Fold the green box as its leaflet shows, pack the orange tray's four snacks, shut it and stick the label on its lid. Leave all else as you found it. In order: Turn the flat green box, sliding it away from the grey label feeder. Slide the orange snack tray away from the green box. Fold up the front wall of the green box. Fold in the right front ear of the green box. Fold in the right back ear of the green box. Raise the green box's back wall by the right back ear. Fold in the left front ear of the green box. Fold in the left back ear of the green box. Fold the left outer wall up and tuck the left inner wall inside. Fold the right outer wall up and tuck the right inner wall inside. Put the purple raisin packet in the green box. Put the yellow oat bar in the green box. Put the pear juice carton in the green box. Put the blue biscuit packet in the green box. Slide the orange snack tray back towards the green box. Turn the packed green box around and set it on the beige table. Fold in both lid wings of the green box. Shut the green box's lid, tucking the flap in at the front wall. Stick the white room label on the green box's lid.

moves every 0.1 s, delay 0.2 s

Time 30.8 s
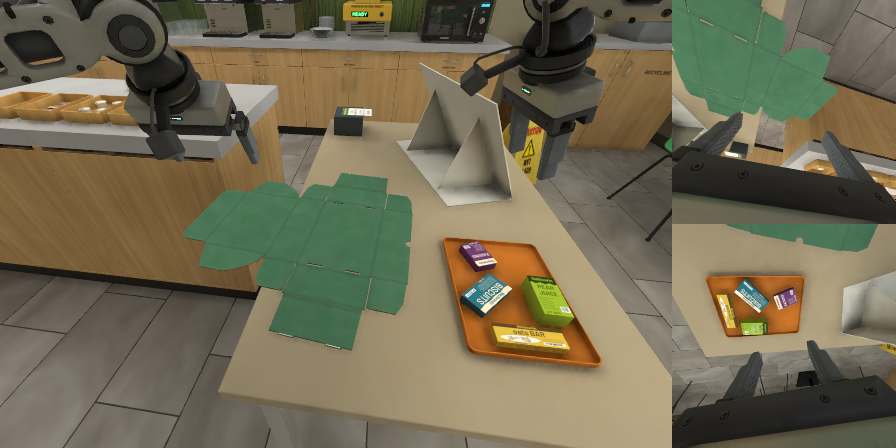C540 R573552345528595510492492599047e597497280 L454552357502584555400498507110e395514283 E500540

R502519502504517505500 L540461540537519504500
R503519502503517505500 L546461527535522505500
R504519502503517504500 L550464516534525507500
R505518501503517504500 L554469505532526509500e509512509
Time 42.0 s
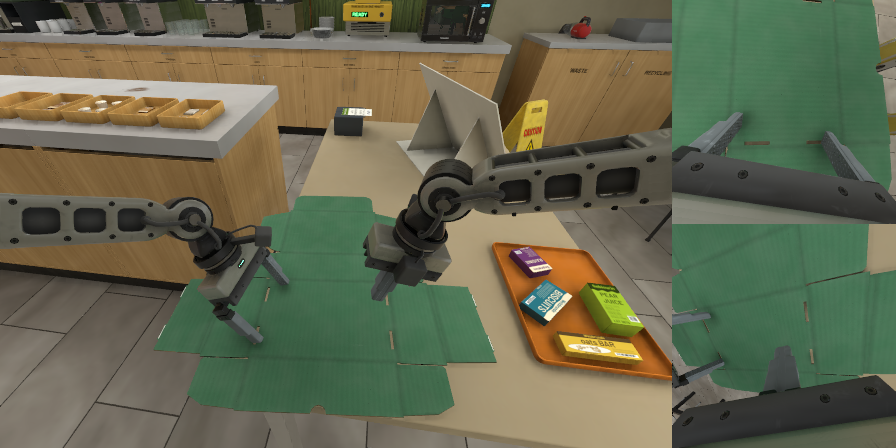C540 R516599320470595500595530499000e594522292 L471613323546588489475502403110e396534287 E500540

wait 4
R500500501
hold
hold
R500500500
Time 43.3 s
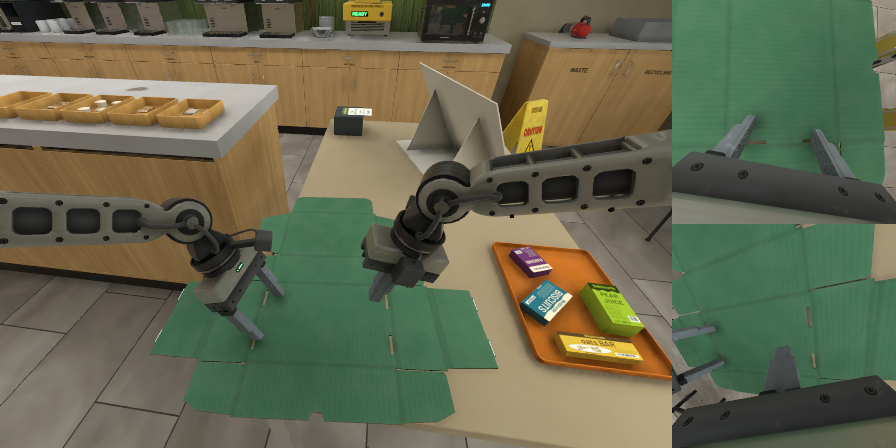C540 R516600320469595500595531500000e594523292 L471612320543589489474500403078e395531286 E500540

R497509499 L493492466506493513500e499483495
R497509499500502500500 L493492466505492513500e500491497
R496509499 L492492467505492513500e504491501
R496508499500501500500 L492491467506493514500
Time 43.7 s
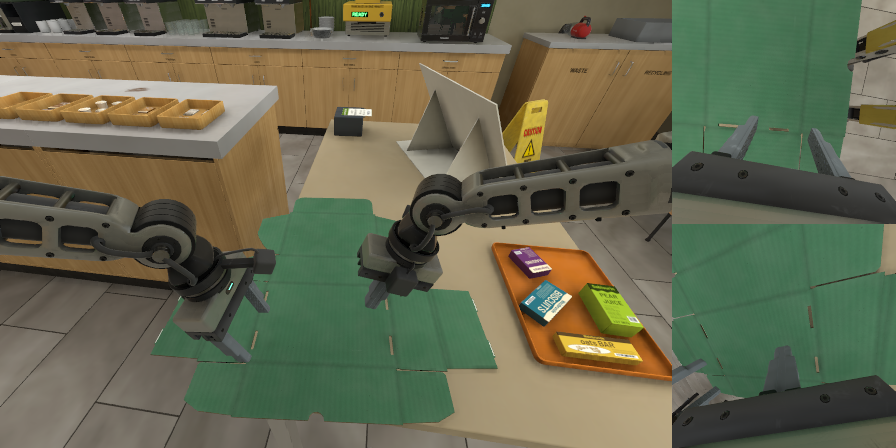C540 R514605320469595501595531497000e592524293 L467605306526597501483506402070e392521282 E500540

R497509499500501500500 L492491466506493514500
R498509499 L503497474506494510500
R499509500500501500500 L523506488506496504500
R500509501 L536513496506499501500
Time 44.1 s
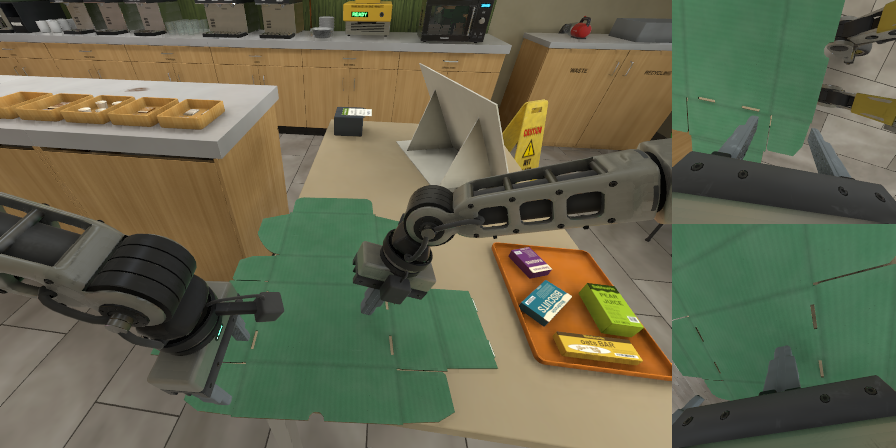C540 R512608319469595501595531495000e590526294 L464601291505599512492513401070e396516284 E500540

R500509500 L540515499506500500500
R500509499 L537516499506500499500e551516523
R500509500 L531517501505500499500
R500509500 L521519503504500499500
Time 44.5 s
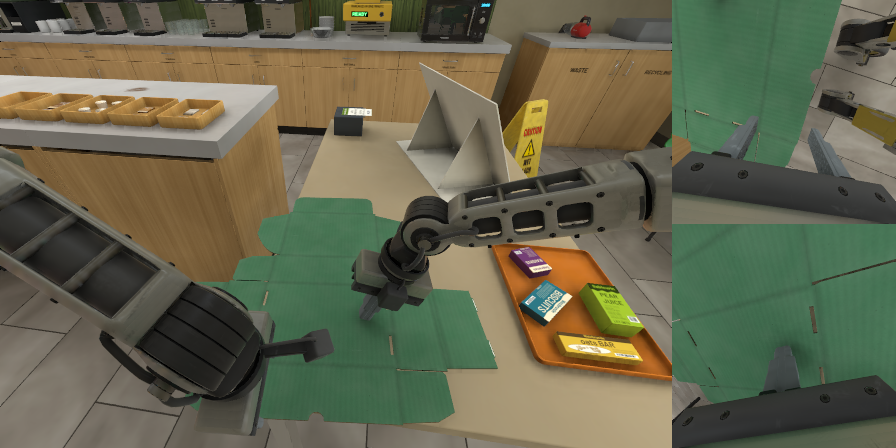C540 R512612319469595502595531494000e590528295 L477605288501598522494522403070e415520298 E500540

R500511500 L510520506
R500512500 L503516509500500500500
R500512500 L500508513
L500500511
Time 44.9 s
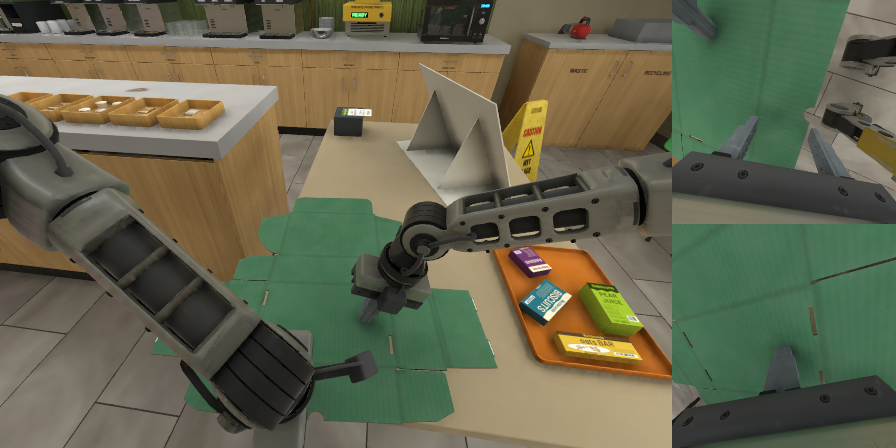C540 R512614320469595502595531495000e589529295 L487613289502596528495528404070e428527303 E500540

L500493509
L501489508503500499500
L501487508506500499500
L502485508509499499500
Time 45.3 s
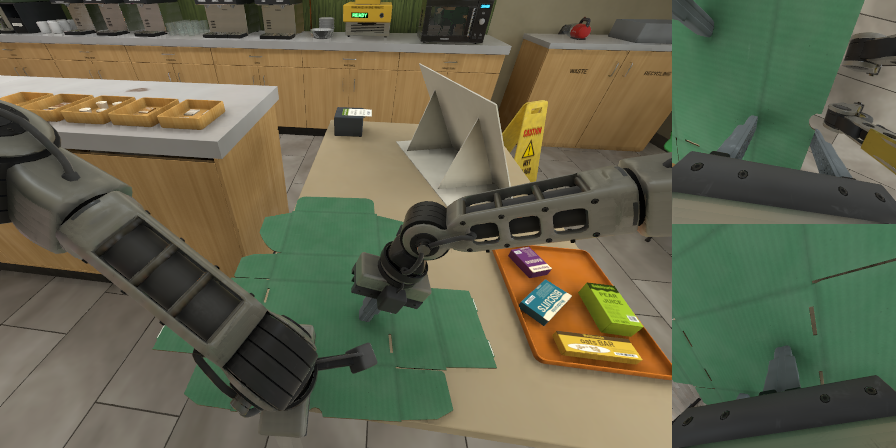C540 R512614320469595503595531494000e590529295 L487614292501596526494527404072e428527303 E500540

L502483509512499499500
L502482510514500498500
L502481511514500498500e510489500
L501482515512500497488
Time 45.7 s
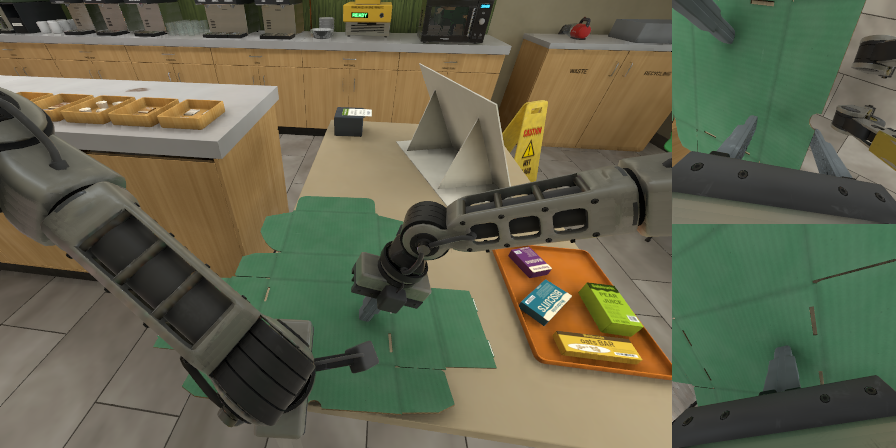C540 R512614320469595503595531494000e589529295 L486610293501594535494535406072e429525303 E500540

L499482521510502494500
L495486522504503492473
L492494517494504492500
L490499513488504493500
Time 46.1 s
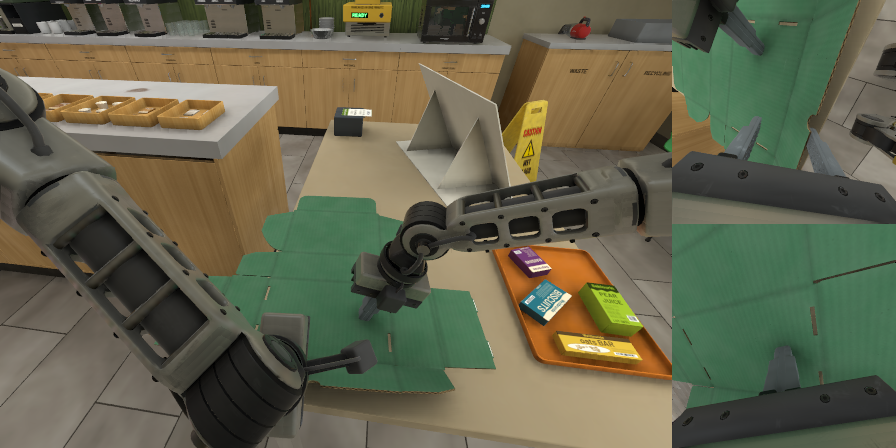C540 R512614321468595503595532494000e589529295 L486601297507586551495552415061e428520302 E500540

L490500512486503494500
L491501511485503494500e472490482
L492501510485502494500
L492502508485501495479
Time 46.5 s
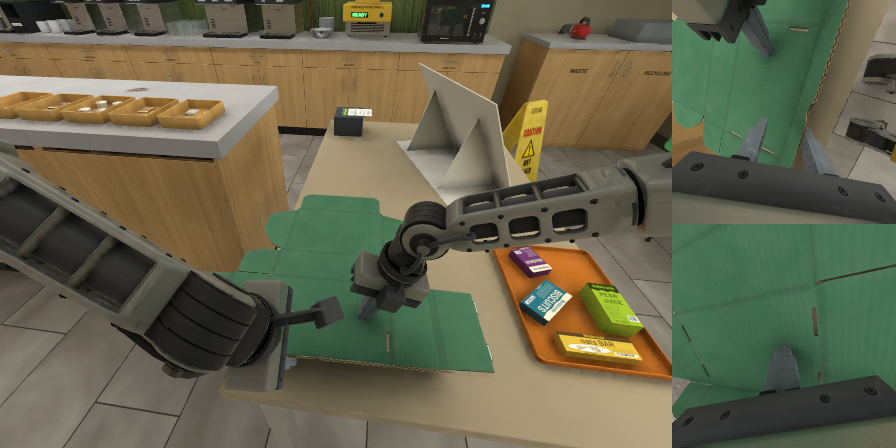C540 R512614321468595504595532494000e589529295 L483600302519591537495539408045e411517295 E500540

L492505504484501495500e481509489
L492510498484501495500e481518491
L491515493484500496500
L494513492488500497500
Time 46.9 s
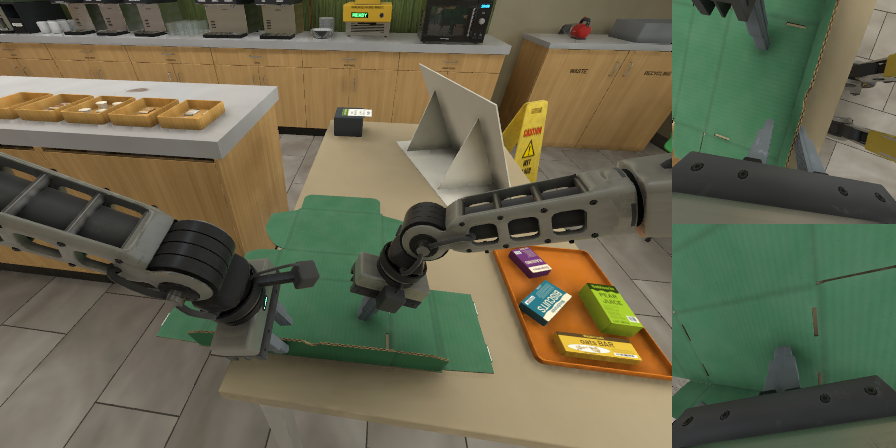C540 R512614321468595504594532494000e589530295 L480602304526595515494517402025e402516290 E500540

L497506496494500498500
hold
hold
L500500502500500500475
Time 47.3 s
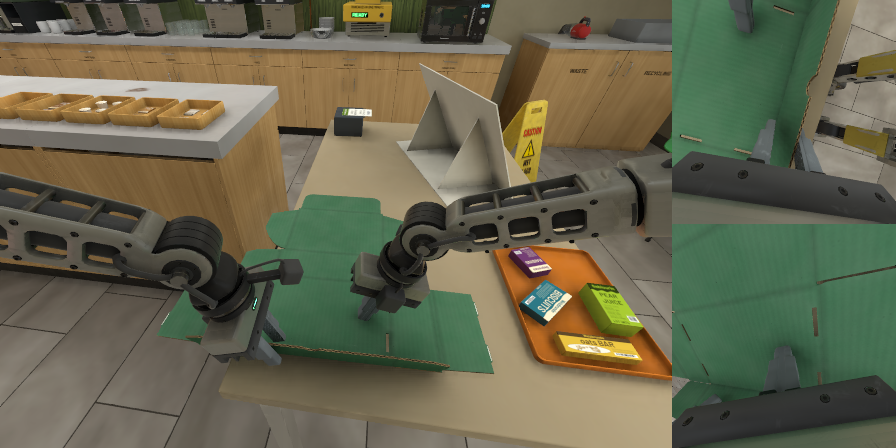C540 R512614321468595504595532494000e589530295 L477607301531595499494500400025e398522288 E500540

hold
hold
hold
hold
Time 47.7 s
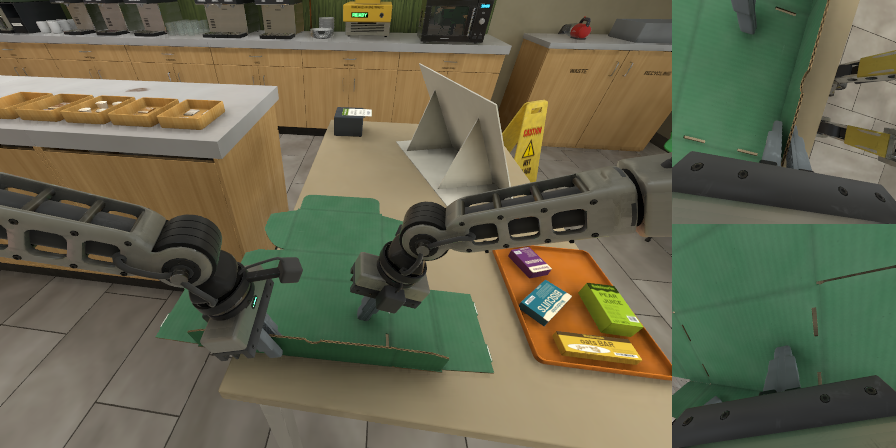C540 R511614320468595503595532495000e589530295 L478607302531595500494501400004e398522288 E500540

hold
L499507497
R506510496 L499512497
R518500489498502496500 L499513497
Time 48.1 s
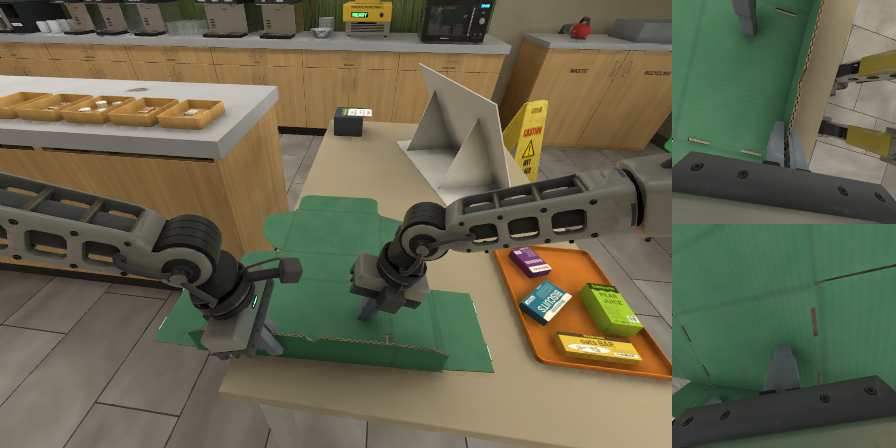C540 R512614320468595503595532495000e589530295 L478607302531595500493502400003e398522288 E500540

R534490481498504493500
R542486479499503493500
R543488480499502493500e528483478
R545496479499501493500e530490475
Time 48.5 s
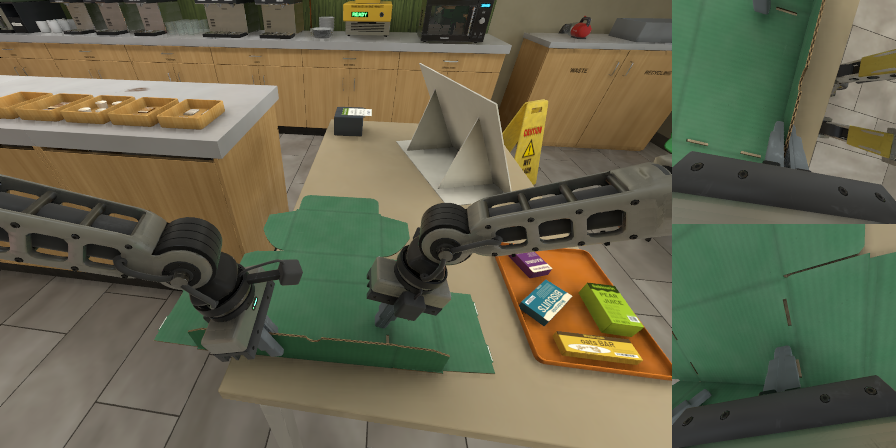C540 R521611315473596503596527491000e594527292 L478607302532595500493502400003e398522288 E500540

R545499478499500494500e533504470
R540500472499500494500
R529501467498500493500e523508475
R506501467499500493500e506508494
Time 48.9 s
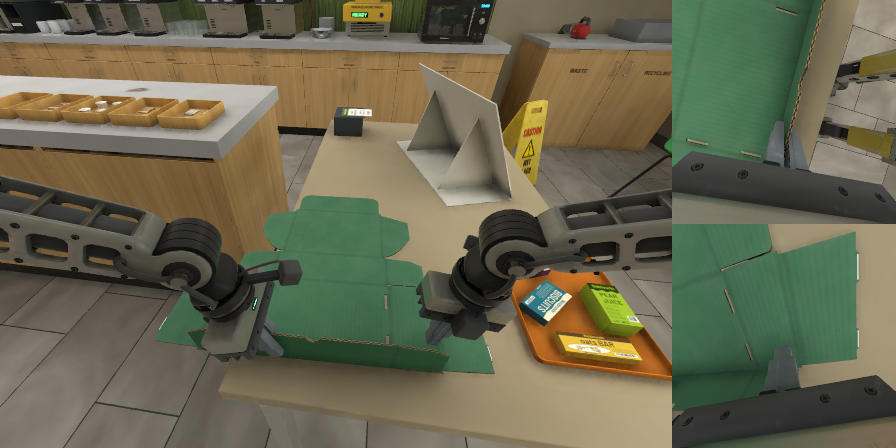C540 R540609305482598502598518490000e608523281 L478607302532595500493502400003e398522288 E500540

R484501473499500494500e489505515
R471501497499500496500e474501530
R468502521499500497500e464499535
R468502537500499497500e461497534
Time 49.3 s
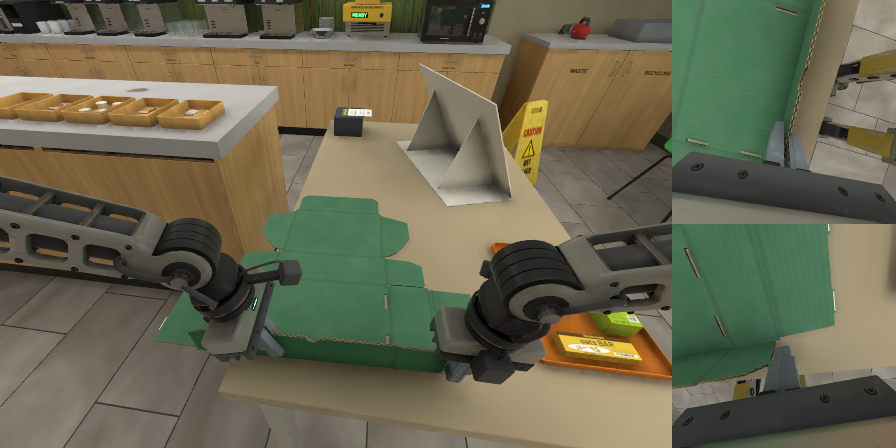C540 R541609293492600501599508489000e611526277 L477607302531595500493502400003e398522288 E500540

R473502541499499495500
R469500533499500500500
R459500519500500506500
R455500500501500510500
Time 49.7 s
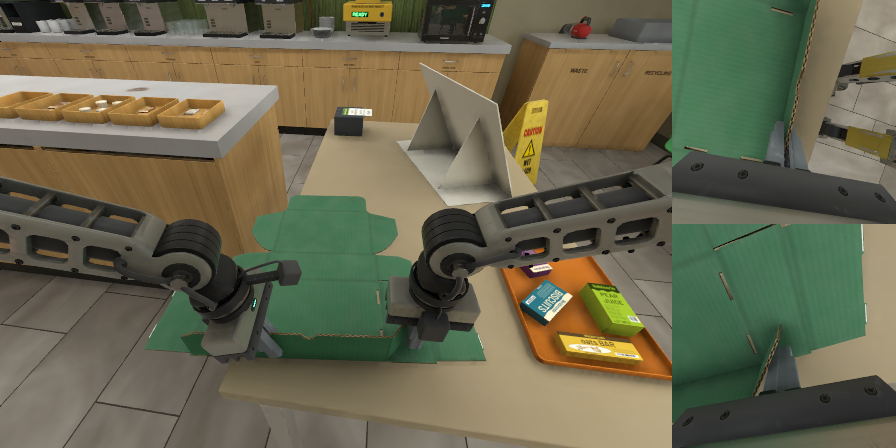C540 R529609307498600500599502490000e596526291 L477608302531595500496501400003e398522288 E500540

R461500488502500511500
R494500499
R525500516500500500500e519497490
R526501517e514496492
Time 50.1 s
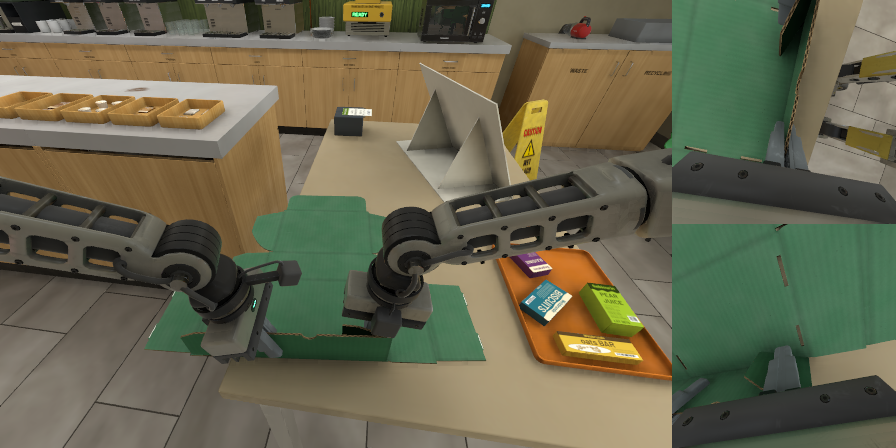C540 R512609307485599502598516490000e587529296 L477608302531595500496501400003e398522288 E500540

R510501507e505497497
R502500501
hold
R502498502500499500530
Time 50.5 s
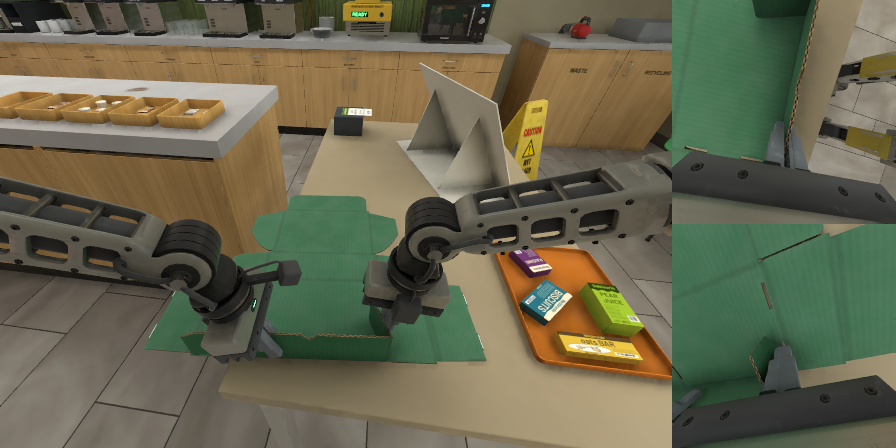C540 R520609312486599502598514490000e592528293 L477608302531595500495501400003e398522288 E500540

R512486508500497504500 L501505498
R523473515501496509540 L501504498
R529472524501496512540 L501503498
R529480531500497514530 L500502498
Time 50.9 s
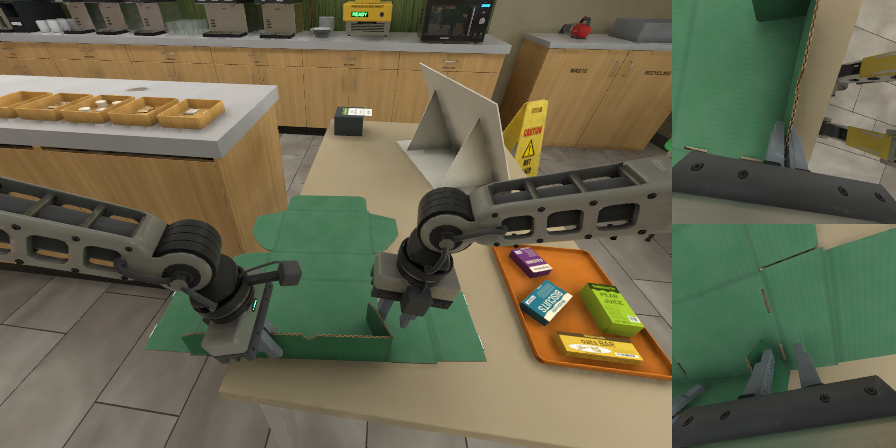C540 R524605314482598501598518493040e596527291 L477608302531595500495501400003e398522288 E500540

R528487536500499514500 L500501498
R526492539501500514500 L500500499
R521500541501500513500 L500499499
R516510541501499512500 L500499499
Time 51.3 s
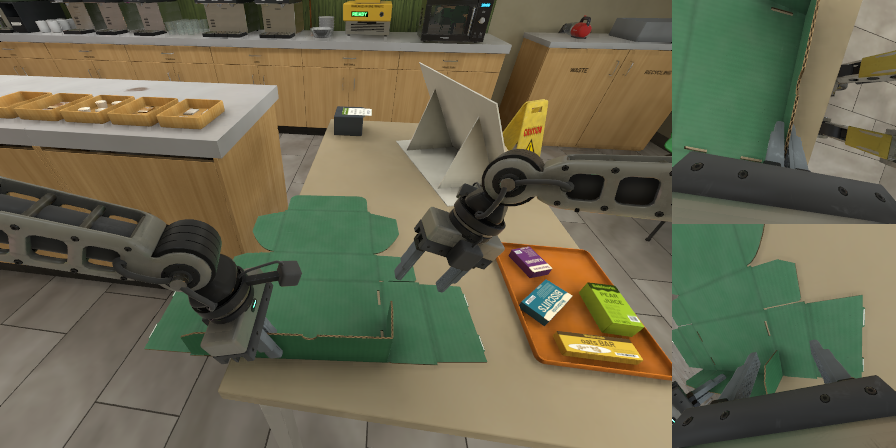C540 R536596328462592502592538496070e609528280 L477608302531595499495501400003e398522287 E500540

R505523538501499508500 L500498499
R495530533501500505500 L500495499
R490523519 L500482500
R490511505 L500468499e497482493
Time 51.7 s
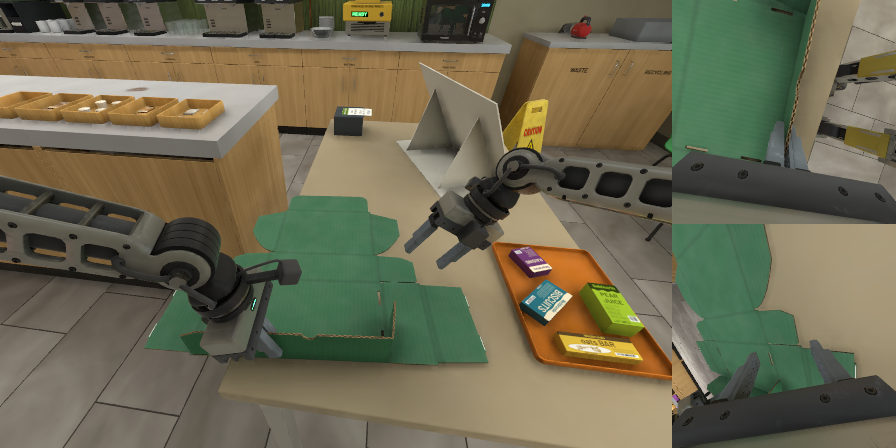C540 R541602345448585502585552496070e607536282 L477607301531595499495501400003e397522287 E500540

R490504499 L500461499
R489504498 L500463500
R479502499 L500478500
R471500501 L500495500
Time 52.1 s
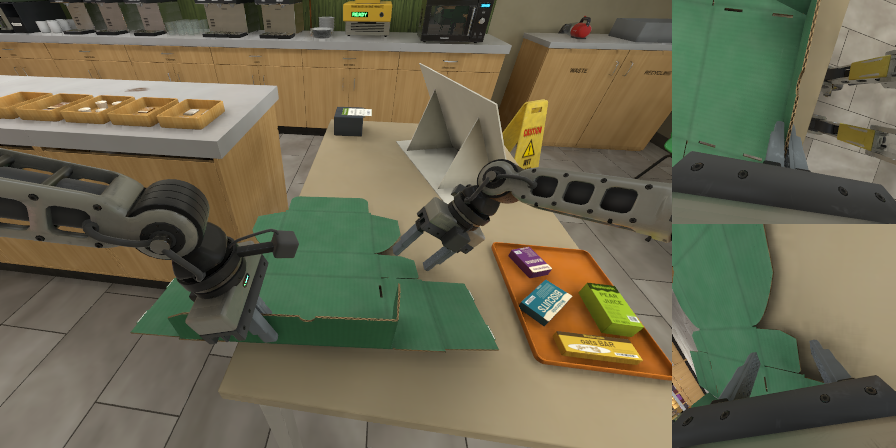C540 R537607348447585503585553496070e601541287 L477593301531595499495501400003e396516284 E500540

R477496502500500501500 L500513500
R488494502 L501525500
R493493502500500503500 L503531500
R492492502500500502487 L502532500e506513509
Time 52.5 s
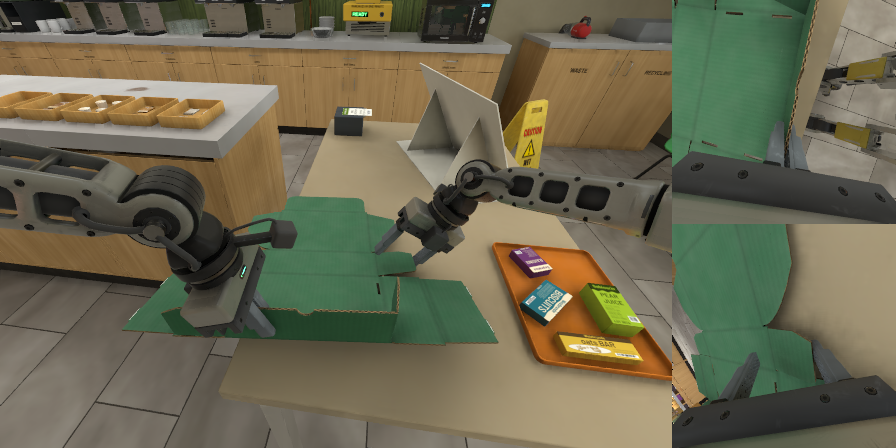C540 R528607348447584503584554496071e597541290 L477593301530595499496500400003e395514283 E500540

R487487502500500496500e489485508 L501531500e508513509
R482482501499499489476 L500528499e507514508
R481487501499500485500 L499518499e504509505
R483496501499500483500
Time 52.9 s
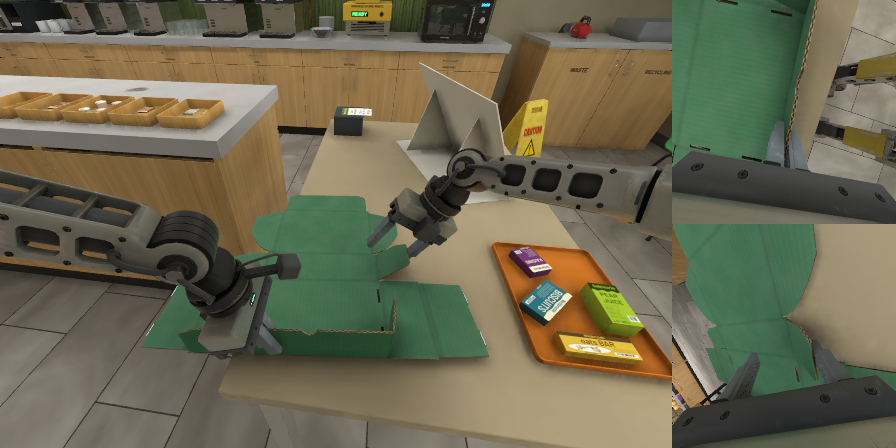C540 R523602349449586502586551496070e595538291 L477607302531595499496501400003e397521287 E500540

R483501501499500483500
R480503502500500483500
R477507502500500482500 L500506499
R474513502500500483500
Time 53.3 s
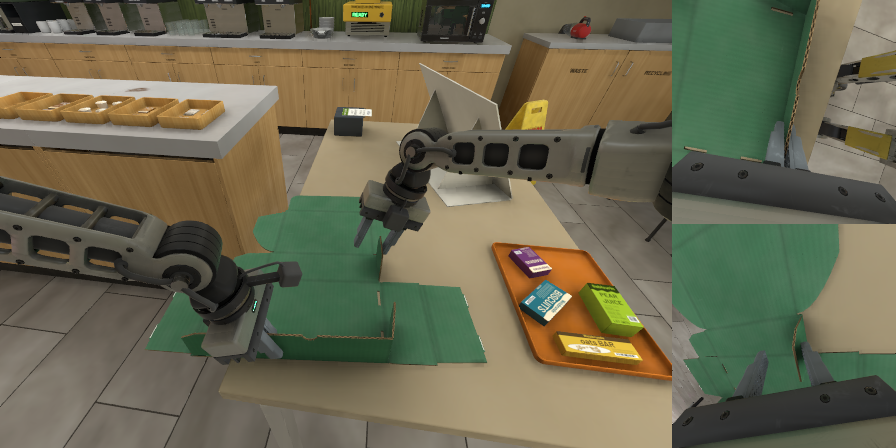C540 R516600350472596501596528496047e582530299 L477608302531595499495501400003e398522288 E500540

R472524501499500485500
R477529501499500488500
R500507501498500493500
R524482501496500498474
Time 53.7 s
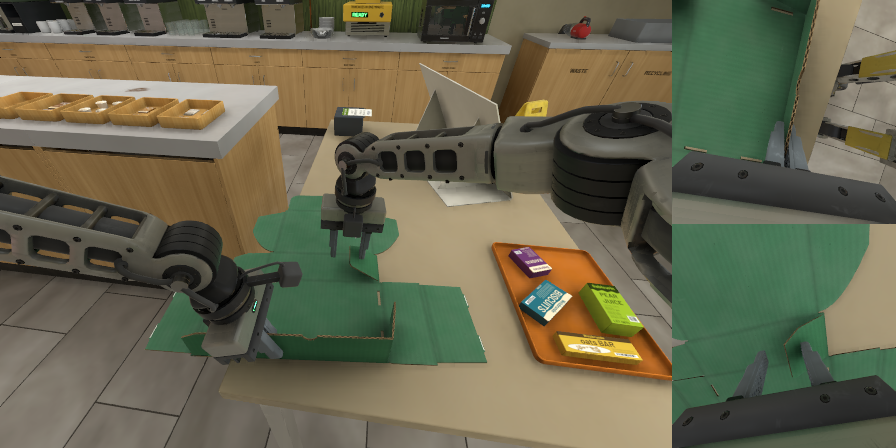C540 R504608350496600500600504496046e560530304 L477608302531595500495501400003e398522288 E500540

R533482502490500501500
R530495504484500501500
R525504504483500501500
R521505504485500501500
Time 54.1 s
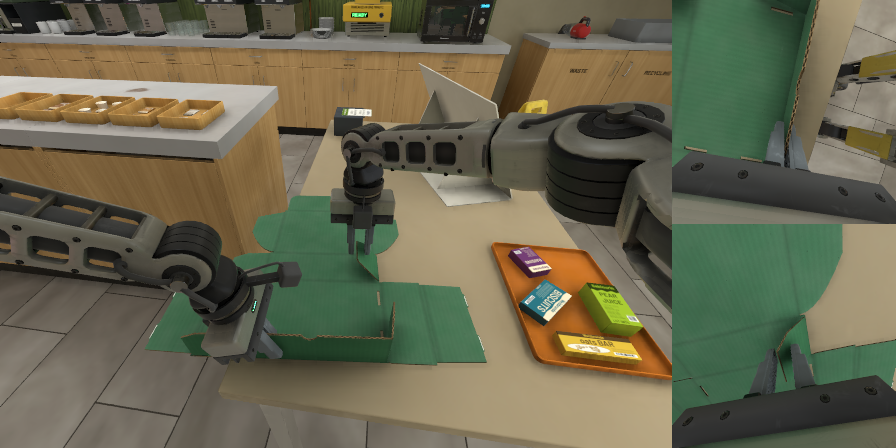C540 R513604351500599489600500496020e558530304 L477608302531595500495501400003e398522288 E500540

R516504502488500500500
R507502500494500500500
hold
hold
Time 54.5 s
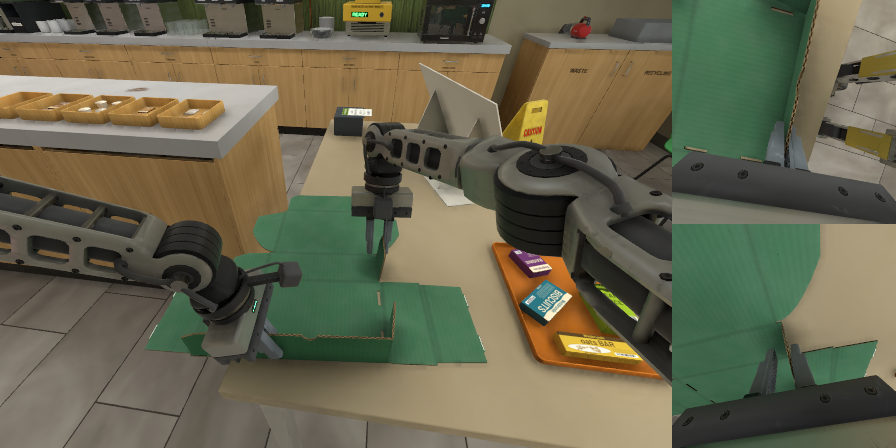C540 R521605352499595469600500496020e549539303 L477608302531595499495501400003e398522288 E500540

R501500502500500500480
hold
hold
R499501500
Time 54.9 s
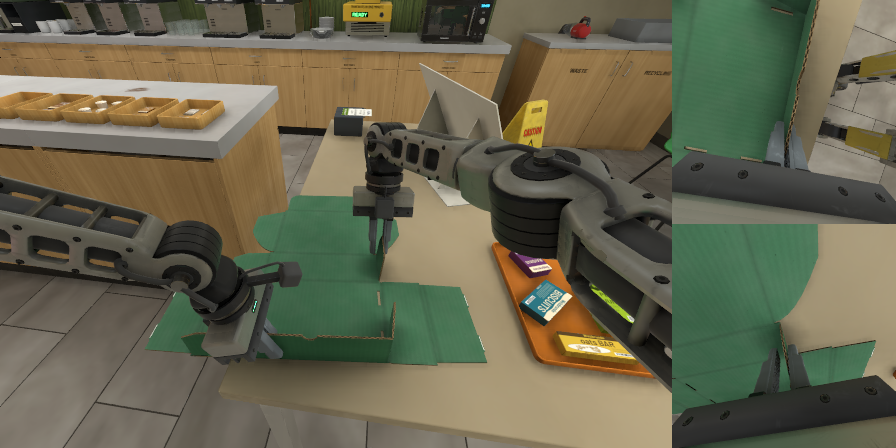C540 R522605352499595469600500496003e548539303 L477608302531595500495501400003e398522288 E500540

hold
hold
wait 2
R499499499505500500506
R499497496510500499500
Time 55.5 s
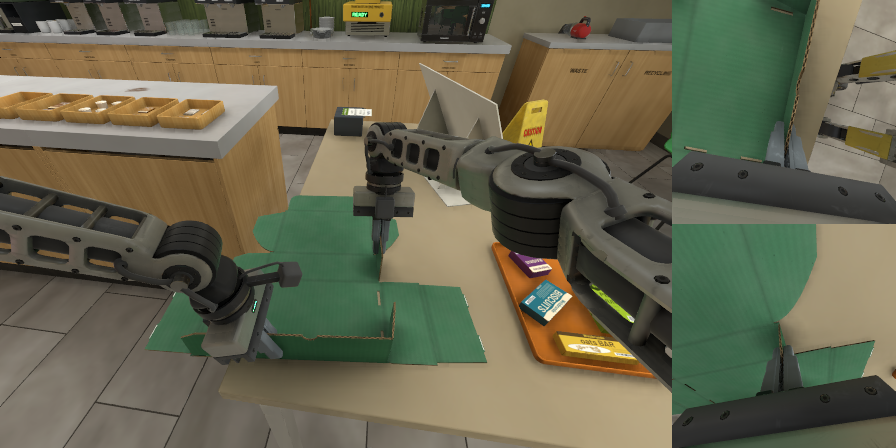C540 R522605352499595469600500496002e548539303 L477608302531595500495501400003e398522288 E500540

R500495493511500500500
R500494490512500500500
R499493488515500500500
R498493486516499500500
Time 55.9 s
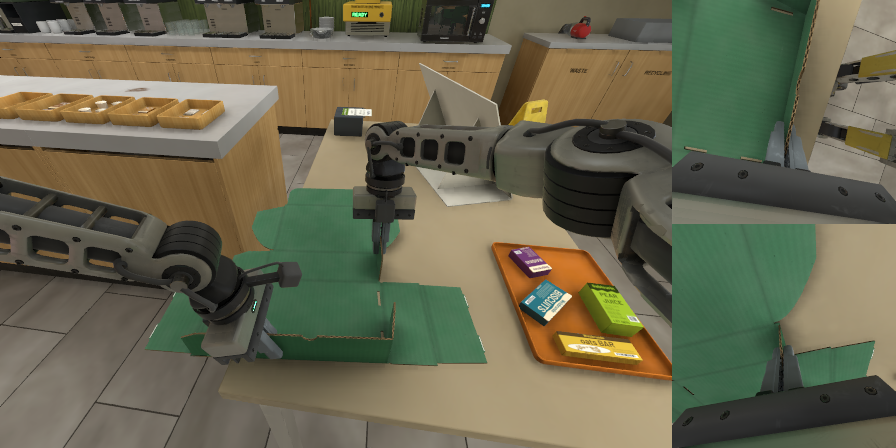C540 R522604351500598481600499495003e561532303 L477608302531595499495501400003e398522288 E500540

R497495485516499501500
R496497484516499501500e518478492
R496498483516499500500
R496499483516499500506
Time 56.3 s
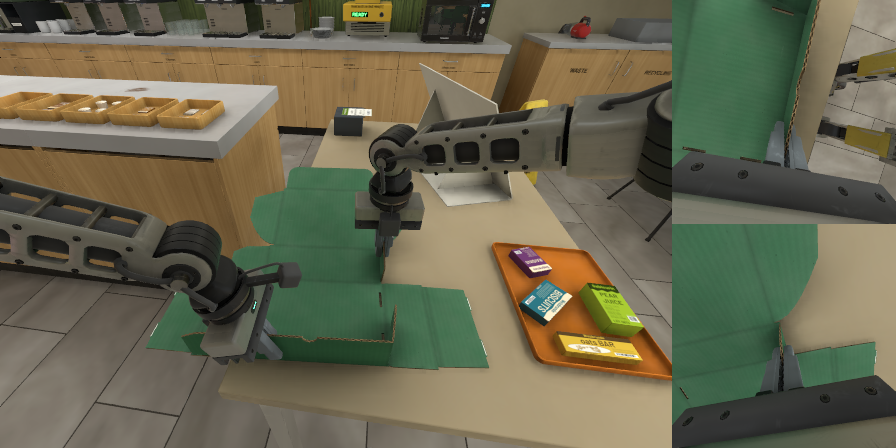C540 R522601346502600507600499494003e575522300 L477608301531595498494500400003e398522288 E500540

R496501483516498500500
R497504483516498500500
R497506483515498500500
R497510481515498500500e504514502
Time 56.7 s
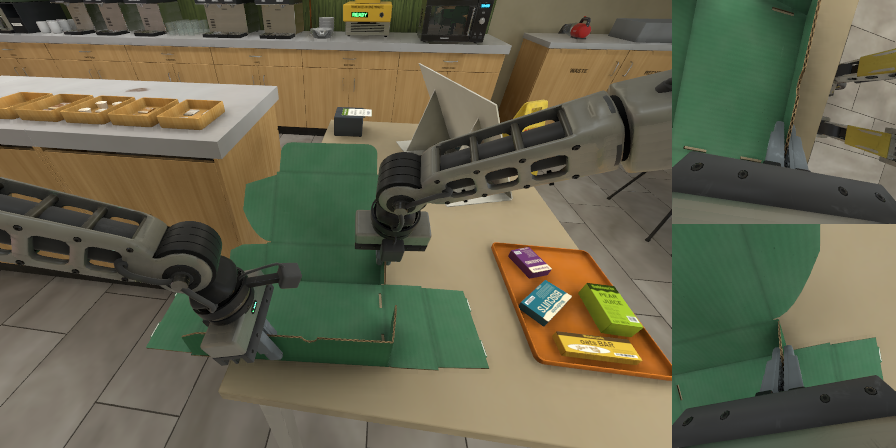C540 R522600340503594533600499494003e579513297 L477608301531595499494501400003e398522288 E500540

R496514478516498500500
R496518477512499501500
R496521480506499501500
R496521487502498500500
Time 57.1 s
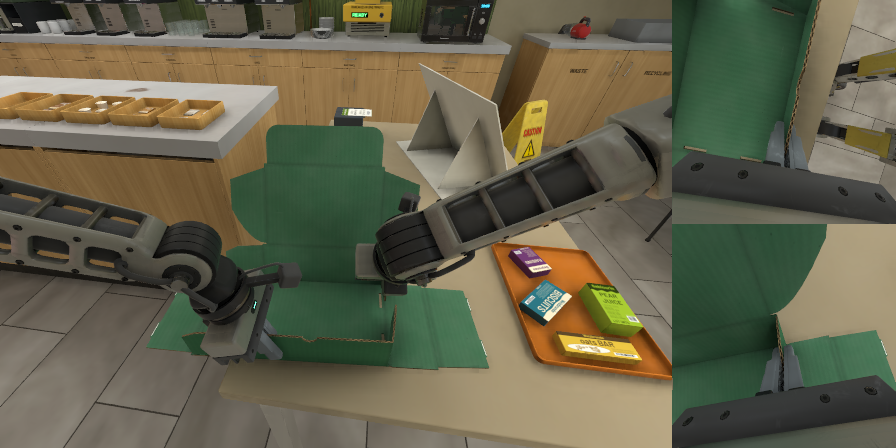C540 R522602333504582557600499494003e579516298 L477608301531595499494501400003e398522288 E500540

R497518495
R497514500
hold
hold
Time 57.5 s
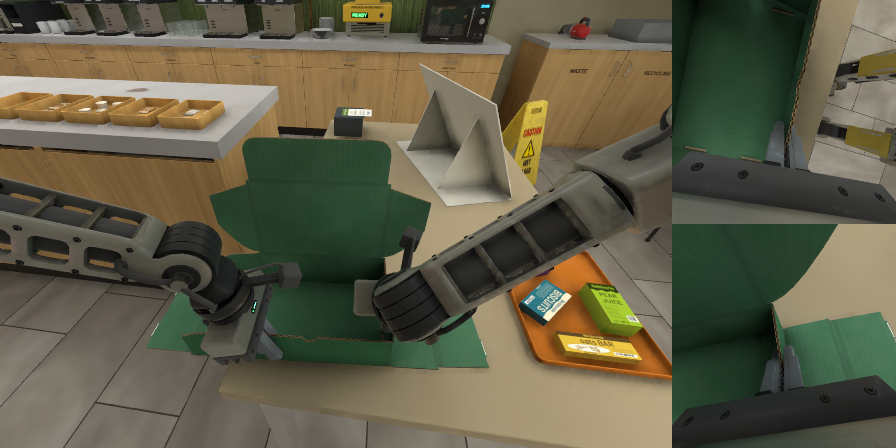C540 R521607327504578562600500494003e577523300 L477608302531595499494501400003e398522288 E500540

hold
R499509502502499500490 L500500501
L500496501499499501537
L500495501
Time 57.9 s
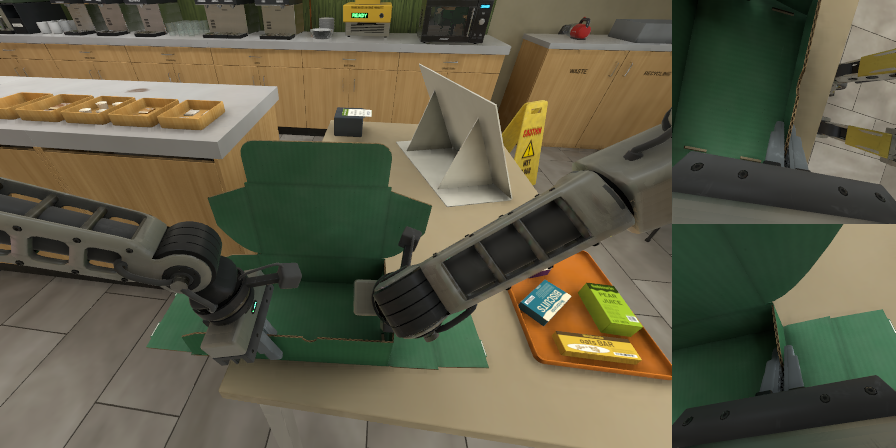C540 R521608327503580560600500495003e578523300 L477608302531595499494501400003e398522288 E500540

L500496501499500500500
hold
L496500502
L479500505499497502500
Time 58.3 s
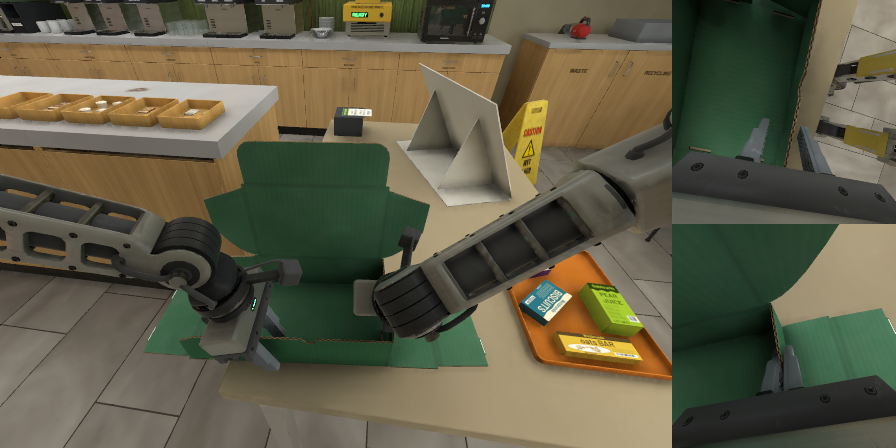C540 R521608326502580560600500496002e578522299 L477607301531595499494501400040e398522288 E500540

L461500508499493503500e470506474
L452501509500492503500e465509466
L452501510500492503500
L457501513500490504500e478508472
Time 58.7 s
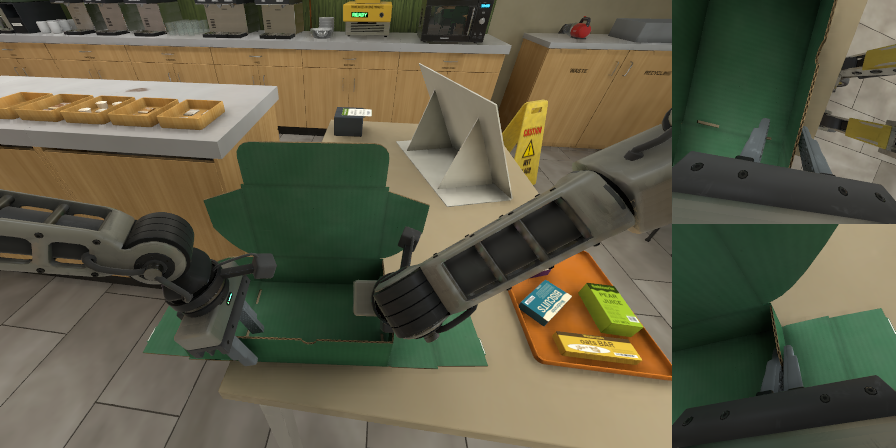C540 R521608326502580560600500496002e578523299 L466607304529596500501500400040e391523282 E500540

L464500516500487505500e484507479
L478501518501485505500
L494500520502484504500
L505500520503483503500
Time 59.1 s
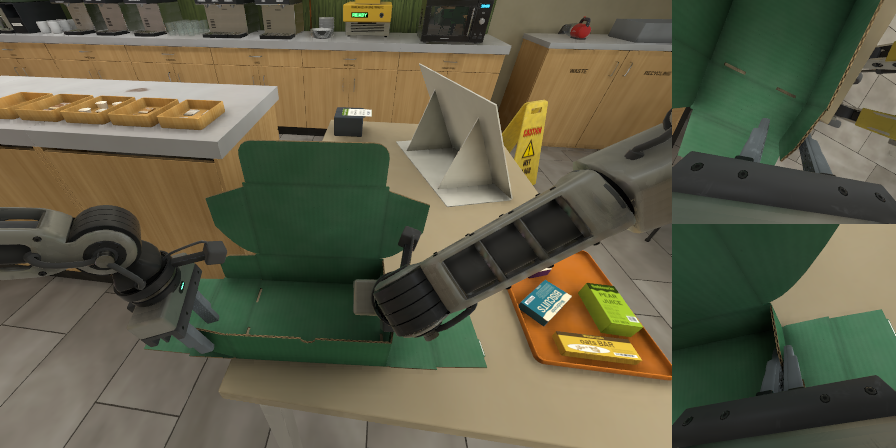C540 R521608327503580560600500495002e578523300 L449607309523597505518501402040e381527270 E500540

L510500518503483502500
L514500515503483500500
L516500511502483499500
L518500506502483498500
